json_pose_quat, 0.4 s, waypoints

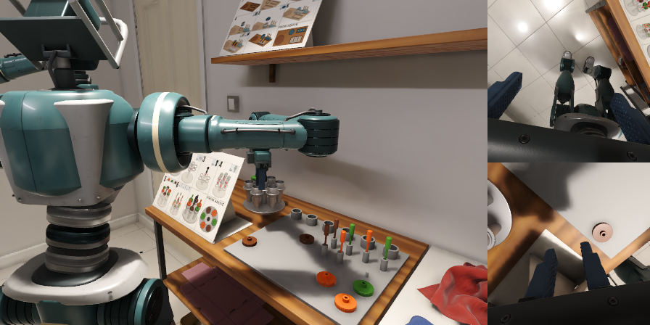R 312 -413 184, 0 0 -100, -97 -23 0, 30. L 309 170 389, 0 0 -100, 0 -100 0, 110. Base. Camera -552 -432 511, 96 8 -28, 8 -100 -1
{"right": {"position": [0.312, -0.413, 0.184], "rotation": [0.001, 0.785, -0.620, 0.000], "gripper": 0.030}, "left": {"position": [0.309, 0.170, 0.389], "rotation": [0.000, 1.000, 0.000, -0.001], "gripper": 0.110}, "base": [0.000, 0.000, 0.000]}

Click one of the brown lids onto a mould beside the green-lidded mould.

{"right": {"position": [0.242, -0.388, 0.118], "rotation": [0.004, 0.781, -0.625, -0.004]}}
